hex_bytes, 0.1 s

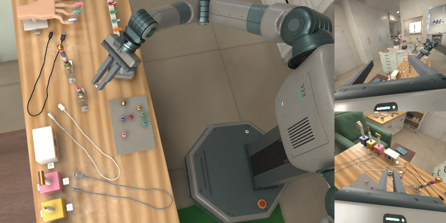R -136 1081 449, -55 67 -50, -67 0 74, 17. L -24 832 -59, -70 7 71, 71 0 70, 128. Base. Camera 2115, 8 95 31, 100 -9 0

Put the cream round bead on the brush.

87388081C7BD7F9840FFE800800800800800800000800800800
